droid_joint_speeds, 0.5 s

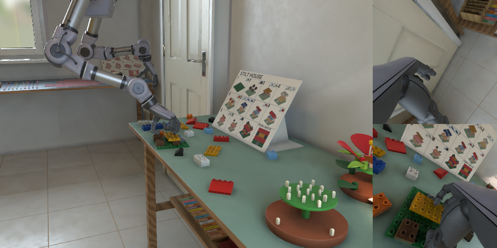R joints -31 18 101 11 -33 9, 289 -370 40, 0 0 -100, 100 -2 0, 33, tips 15 15 109, 24 82 114, 5 43 74, -11 40 66, -27 38 59. L joints -29 11 126 -4 -89 -1, 218 358 152, -47 26 -85, -88 -3 48, 96, tips 15 12 123, 26 -105 124, 5 -106 125, -16 -106 122, -39 -101 104. Torso joints 576. Base. Camera 203 -1639 428, 13 96 -26, 99 -13 0

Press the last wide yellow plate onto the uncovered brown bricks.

[0.00, 0.01, 0.02, 0.00, -0.01, 0.01, 0.68, 0.000, 0.000, 0.000, -0.001, -0.009, -0.008, 0.000, 0.000, 0.000, 0.000, 0.000, 0.000, 0.000, 0.000, 0.000, 0.00, 0.00, 0.00, 0.00, 0.00, 0.00, 0.00, 0.000, 0.000, 0.000, 0.000, 0.000, 0.000, 0.000, 0.000, 0.000, 0.000, 0.000, 0.000, 0.000, 0.000, 0.000, 0.001, 0.000, 0.000, 0.000]
